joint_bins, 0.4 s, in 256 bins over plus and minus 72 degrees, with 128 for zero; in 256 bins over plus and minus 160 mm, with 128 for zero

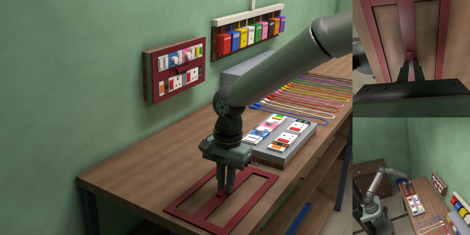R joints -37 44 -24 92 23 49 -86, 571 196 22, 0 0 -100, 100 0 0, 13. Torso joints 434. Base. Camera 199 909 546, 55 -74 -39, -81 -59 -1

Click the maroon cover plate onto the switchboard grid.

129 119 123 129 125 136 125 1 128 128 128 128
